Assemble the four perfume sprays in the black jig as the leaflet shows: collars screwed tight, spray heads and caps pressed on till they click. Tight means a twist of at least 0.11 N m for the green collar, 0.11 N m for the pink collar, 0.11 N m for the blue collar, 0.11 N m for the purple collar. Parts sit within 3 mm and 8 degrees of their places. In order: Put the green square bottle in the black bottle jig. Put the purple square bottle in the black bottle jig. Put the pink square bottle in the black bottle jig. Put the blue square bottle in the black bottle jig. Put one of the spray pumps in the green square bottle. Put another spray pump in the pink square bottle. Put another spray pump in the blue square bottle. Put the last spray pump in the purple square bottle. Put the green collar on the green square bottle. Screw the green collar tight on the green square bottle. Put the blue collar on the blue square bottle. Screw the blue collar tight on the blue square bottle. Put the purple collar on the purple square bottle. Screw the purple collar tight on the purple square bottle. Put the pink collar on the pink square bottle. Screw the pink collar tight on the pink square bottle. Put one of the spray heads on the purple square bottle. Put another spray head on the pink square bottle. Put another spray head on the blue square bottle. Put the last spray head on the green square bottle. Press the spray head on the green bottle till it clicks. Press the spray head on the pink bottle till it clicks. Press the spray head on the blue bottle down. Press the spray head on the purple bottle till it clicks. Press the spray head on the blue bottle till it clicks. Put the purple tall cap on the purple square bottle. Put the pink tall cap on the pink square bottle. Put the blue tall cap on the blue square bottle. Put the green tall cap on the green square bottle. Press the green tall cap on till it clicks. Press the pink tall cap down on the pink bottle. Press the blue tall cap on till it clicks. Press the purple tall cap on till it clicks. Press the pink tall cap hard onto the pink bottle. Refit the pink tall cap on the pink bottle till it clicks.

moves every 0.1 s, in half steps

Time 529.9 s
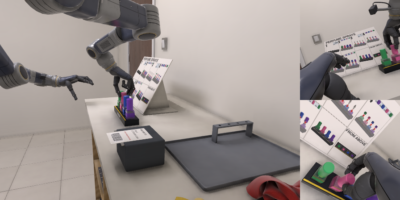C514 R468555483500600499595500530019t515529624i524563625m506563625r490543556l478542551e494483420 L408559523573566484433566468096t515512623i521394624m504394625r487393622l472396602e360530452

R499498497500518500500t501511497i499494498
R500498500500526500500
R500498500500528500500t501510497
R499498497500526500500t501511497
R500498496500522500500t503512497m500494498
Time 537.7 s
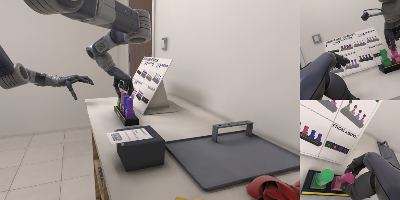C514 R468556483500600499600500499017t520529624i524564625m505560624r490543556l478542551e487486424 L408559523573566484433566468096t515512623i521394624m504394625r487393622l472396602e360530452

Rt501524492i498486496m500491497
Rt501527490i498485495m500490496
Li499500500m500507500r500502500
Rt501526490 Li497500500m500533494r500520501l501508504
Li495500500m501555473r501552487l503537506
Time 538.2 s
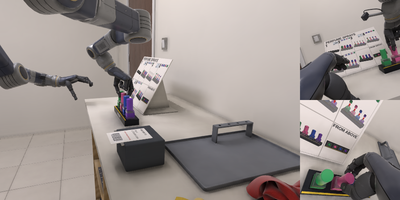C514 R468556483500600499600500499017t520530624i524564626m505560624r490543556l478542551e487485424 L408559523573566484433566468096t515512623i520394624m504407625r488400622l472398603e360530452

Lm502550457r502562457l507561486
Li497500500m502526462r502540448l506552460
Rt500526491 Lm501508479r502512462l504525456
Lr501501488l500503475
Lm500500495r500500498l501500492
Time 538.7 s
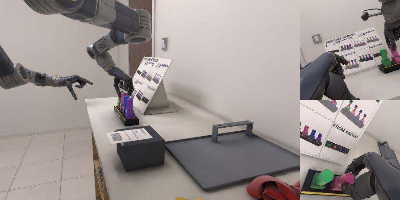C514 R468556483500600499600500499017t519530624i524564626m505560624r490543556l478542551e487485424 L408559523573566484433566467071t515512623i515395624m506457578r490460569l478461565e360530452

Rt500520494i498489497m500493497 L502498492t500499500r500500498l501500498
Rt500507498i499496499m500497499 L511498470499496502500i500501500m500500497r500499497l500500496
Rt500499500i500501500m500501500 L521498443496492503500t500497501i500504501r500500497
R500500496t500498500i500502500m500502500 L526498430491484504500t500496501l500500498
Rt500498500i500504500m500504500 L523496431486478506500t500493501i500506501
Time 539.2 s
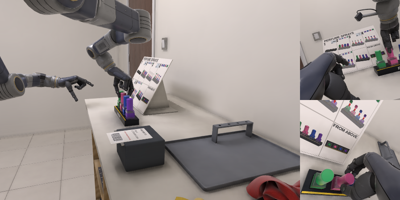C514 R468556483500600499600500499022t519527625i524566626m505562625r490543556l478542551e487485424 L412559512572568487434563458066t515508624i515399625m506457574r490460566l479461560e363539438

R502500496500492500500t500497500i500504500m500504500 L522496437483476507500t500489502i500511502m500500499r500500499l500500499
R501500498500482500500t498494500i500506500m501509501r500498504l501499504 L518496444484474505500t500497500i500505500m500499500r500499500
R499498497500478500500t497496500r500499504l500499503 L519498451484474505500t500497500i500503500m500500501r500500501
R498498495502478501500i500502500r500498507l501498505 L520498454483474502500i500503499m500500501r500500501
R500498496502480501500t498500500r500500504l500500503e516488491 L524498458483474502500t500497500i500505500l500500501
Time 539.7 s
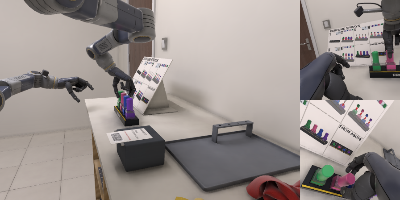C514 R468556483500600500599501516034t516522625i524572626m506571625r490541562l478540555e490485422 L417558498571570494445551434053t515501625i515409625m506456575r490460566l478461559e359547413

R499498497500480500500r500500503l500501503 L527498462482474500500t500493500i500505500
Rr500500502l500500502 L529498466482474500500t500495500
R499500497500496500500r500499503 L530500468483474498500t500490500i500513500m500500498r500500498l501499498
Rr500500502 L531500471483474498500t500499500i500503500m500500499r500500499l501500500
Rr500500501l501500501 L532500474483474498500t500494500i500505500
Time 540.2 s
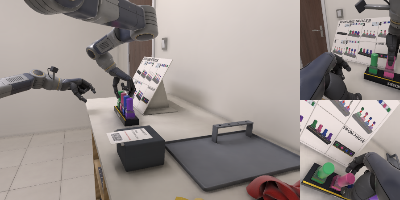C514 R468556483500600499597500523034t516522625i524572626m506571625r490541566l478540558e492483421 L426558491572569500464538415040t515492625i515418626m506456573r490460565l479461559e349547399

L532498474482474495500t500498500i500505500m500500501r500500501
Rl501500501 L532498474483474493500t500487499i501516498m500500498r500500498l500499498
Rl500499501 L534498475484474492500t500500499i500502500m500500501r500500501l500499500
L535500473484474492500t500494499i500502500m500500501r500500501l500500501
L535500473485474490500i499499501
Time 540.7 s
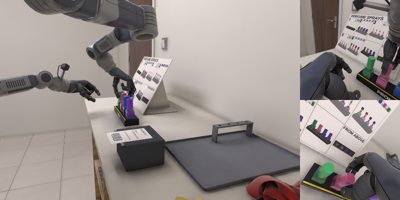C514 R468556483500600499597500523034t516522625i524572626m506571625r490541566l478539560e492483421 L435558484576565507488526404028t515484624i515426625m506457574r490460566l479461560e343546396

L535500473485474490500t500496500
L536500474486472488500t500496501
L538500475488472489500t500494500i501508499m500500499r500500499l500500499
L542504477489472487500t501487498i502515497m500500497r500500497l500500497
L545508483490472485500t500499500i500499500m500500501r499500500l500500499
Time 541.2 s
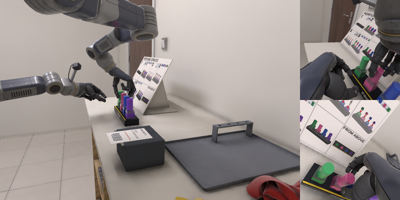C514 R468556483500600499597500523034t516522625i524572626m506571625r490541566l478539560e492483421 L445558478579558518511515402015t516476624i516434625m506457573r490460565l479461559e344547399

L552514491491472484500m500500501r500500501l500500501
L555522499491474484500t499506501m500500502
L551524506493480487500
L542522511496488491500
L523514508497494496500
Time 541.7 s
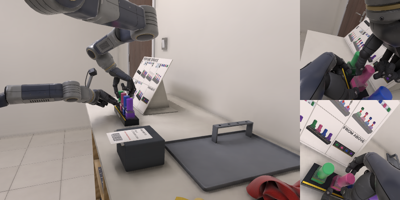C514 R468556483500600499597500523034t516522625i524572626m506571625r490541566l478539560e492483421 L460564480581550531532505406022t515479624i515428626m506457574r490460566l478461560e354547409

hold
hold
hold
L502500501
L507504504
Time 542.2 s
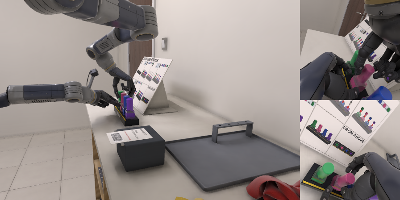C514 R468556483500600499597500523034t516522625i524572626m506571625r490541566l478539560e492483421 L460565480581550531533505406022t515479624i515428626m506457574r490460566l478461560e355547410

L511506506503500499500
L512508504
L511510501
L511508501
L508506502
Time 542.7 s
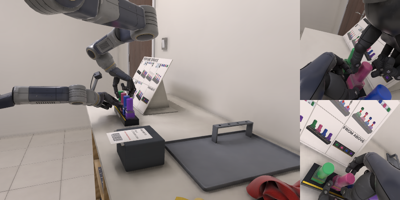C514 R468556483500600499597500523034t516522625i524572626m506571625r490541566l478539560e492483421 L464567481581550531533506406022t515479624i515428626m506457574r490460566l478461560e358547412

L506504501
hold
hold
Lt500495500i500504500
Lt500494500i500505500
Li500505500
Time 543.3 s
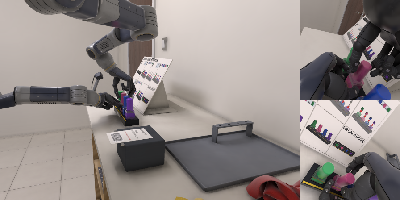C514 R468556483500600499597500523034t516522625i524572626m506571625r490541566l478539560e492483421 L464568482581550531533506406017t515476624i516430626m506457574r490460566l478461560e359547413

Lt500499500i500502500
Lt501487496i502514496m500500498r500500498l501500499
Lt502474491i503526490m500500497r500500497l501500497
Lt504466486i505533485m500500497
Li505532487m500500497r500500497l501500497
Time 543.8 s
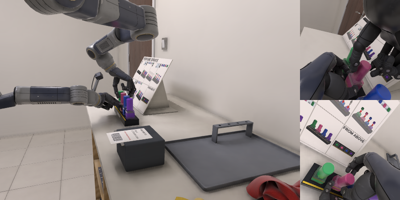C514 R468556483500600499597500523034t516522625i524572626m506571625r490541566l478539560e492483421 L464568482581550531533506406014t515474624i515433625m506457572r490460564l479461558e359547413

Lt504466487i506532487m500500497r500500497
L498502499i505532486m500500497r500500497l500500498
L498504499t503467487m500500497r500500497l500500498
L498506499t502470488i505529488m500500497l500500498
L498510499t502472490i505527490m500500497r500499497l500499498
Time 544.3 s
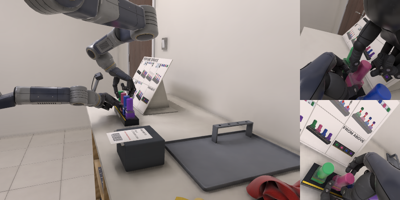C514 R468556483500600499597500523034t516522625i524572626m506571625r490541566l478539560e492483421 L464568482581549531533506406014t516473624i516433625m506457567r491460559l479461554e359547413

Lt502474491i504525491m500500497l500499498
R500498500 Lt500474491
Lt500473491i502527490m500499498r499499499l500499499
Lt500472490i502527489l500499499
Lt500471490i501529489m500499499r499499499
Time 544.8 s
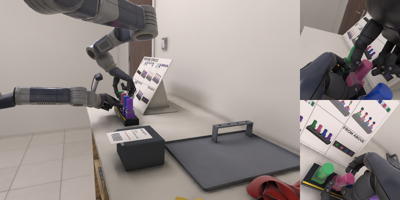C514 R468556483500600499597500523034t516522625i524572626m506571625r490541566l478539560e492483421 L464568482581549531533506406014t518473624i519433625m506456563r490459557l478459551e359547413

R498498499501500498500 Lt500469488i501530487r500499499l500499499
R499498502t499505500i500494500m500496500 Lt500468487i502532486r500498499
R499498502t499506500i500493500m500495500 Lt501469488i505530488
Rt500506500i500493500m500495500 Lt501471489i505528489
R498498499t500505500i500495500m500495500
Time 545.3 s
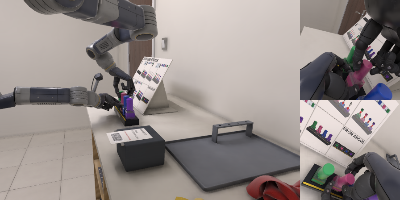C514 R468555483500600500597500523023t515527625i524565626m506566625r490541566l478539560e492483421 L464568482581549532533506406014t517473624i518433625m506455563r490457556l478458551e359547413

Rt500501499i500497499m500499499
Rt501513496i499492497m500495497r500500499l501500499
Rt502523492i498487496m500491496r500500497l501500497
Rt503527490i497485495m500489496
Rt504527490i497485495m500489496r500500497l501500497
Rt504525491i498486495m500490496r500500497l501501497
